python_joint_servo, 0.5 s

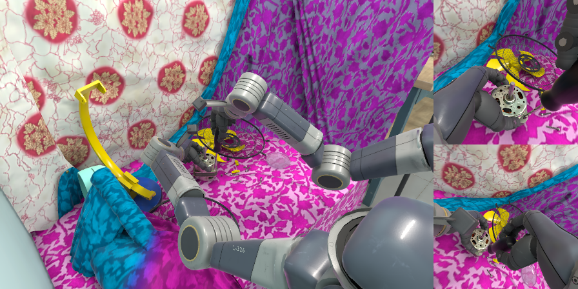R joints -16 57 -21 76 -16 -103 52, 610 -26 191, 13 3 -99, 89 -44 11, 20, tips 16 28 124, 24 63 125, 6 64 125, -10 40 62, -21 39 56. L joints 3 63 -33 28 77 -60 -14, 675 -16 60, -28 -59 -76, -91 43 0, 68, tips 15 -6 125, 24 -88 126, 6 -89 126, -11 -43 56, -22 -42 51. Torso joints 478. Camera 73 441 675, 61 -52 -59, -66 -75 -2
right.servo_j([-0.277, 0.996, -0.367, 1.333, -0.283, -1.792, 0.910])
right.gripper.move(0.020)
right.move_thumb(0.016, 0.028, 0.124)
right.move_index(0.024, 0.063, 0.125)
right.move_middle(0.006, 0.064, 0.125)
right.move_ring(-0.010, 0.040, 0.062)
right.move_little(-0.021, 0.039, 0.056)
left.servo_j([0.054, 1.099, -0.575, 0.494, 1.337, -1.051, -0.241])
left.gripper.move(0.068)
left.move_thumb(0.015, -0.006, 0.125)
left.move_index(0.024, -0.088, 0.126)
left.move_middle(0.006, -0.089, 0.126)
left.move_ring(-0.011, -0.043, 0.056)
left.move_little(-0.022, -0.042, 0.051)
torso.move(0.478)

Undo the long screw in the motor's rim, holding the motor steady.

right.servo_j([-0.208, 1.024, -0.339, 1.307, -0.069, -1.693, 0.568])
right.gripper.move(0.005)
right.move_thumb(0.015, 0.037, 0.122)
right.move_index(0.023, 0.058, 0.124)
right.move_middle(0.006, 0.057, 0.123)
right.move_ring(-0.010, 0.040, 0.058)
right.move_little(-0.021, 0.040, 0.052)
left.servo_j([0.053, 1.100, -0.576, 0.491, 1.336, -1.052, -0.242])
left.gripper.move(0.053)
left.move_thumb(0.018, -0.049, 0.116)
left.move_index(0.023, -0.068, 0.124)
left.move_middle(0.006, -0.066, 0.121)
left.move_little(-0.021, -0.041, 0.051)
